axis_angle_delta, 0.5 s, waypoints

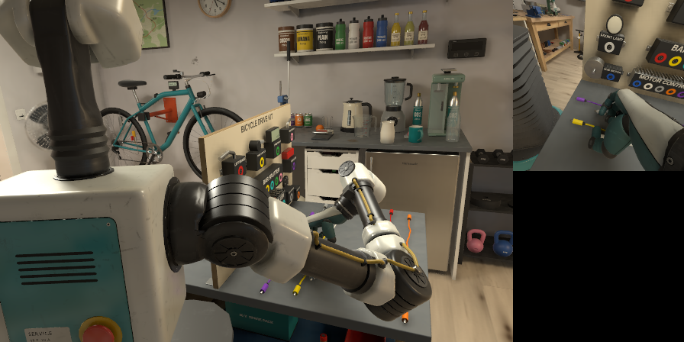R 404 -337 80, -37 26 -89, 49 87 5, 12, tips 17 28 106, 17 66 108, 6 44 74, -10 40 66, -21 39 60. Base. Camera -421 -226 560, 96 2 -29, 0 -100 -5

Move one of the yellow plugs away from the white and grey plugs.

position: 0.0 -0.1 0.0; rotation: 0.23 -0.96 -0.16 1.0; gripper: 1.2; thumb: 0.0 -0.1 0.0; index: 0.0 -0.1 0.0; middle: 0.0 0.0 0.0; ring: 0.0 0.0 0.0; little: 0.0 0.0 0.1
base: 0.7 0.5 4.3
